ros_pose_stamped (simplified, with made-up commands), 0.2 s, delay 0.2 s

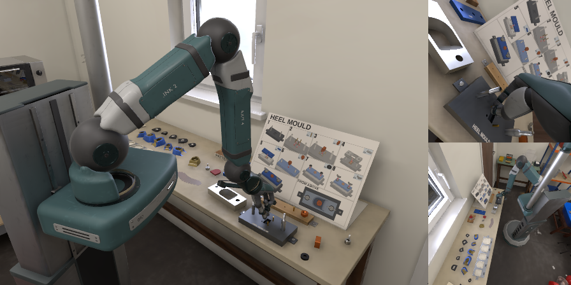R 357 359 41, 22 -9 -97, 37 93 0, 0, tips 15 38 124, 16 54 126, 6 44 72. Base. Camera 479 -449 682, -31 85 -43, 94 34 -2
pose: {position: {x: 0.3566, y: 0.3586, z: 0.0407}, orientation: {x: 0.189, y: 0.974, z: -0.024, w: 0.119}}
gripper: {position: 0.0000}
thumb: {thumb_x: 0.0149, thumb_y: 0.0379, thumb_z: 0.1245}
index: {index_x: 0.0162, index_y: 0.0540, index_z: 0.1259}
middle: {middle_x: 0.0063, middle_y: 0.0437, middle_z: 0.0719}
base: {forward: 0.0000, left: 0.0000, turn_left: 0.000}

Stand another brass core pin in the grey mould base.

pose: {position: {x: 0.3564, y: 0.3586, z: 0.0407}, orientation: {x: 0.190, y: 0.974, z: -0.024, w: 0.119}}
gripper: {position: 0.0039}
thumb: {thumb_x: 0.0148, thumb_y: 0.0324, thumb_z: 0.1248}
index: {index_x: 0.0157, index_y: 0.0598, index_z: 0.1261}
middle: {middle_x: 0.0063, middle_y: 0.0437, middle_z: 0.0723}
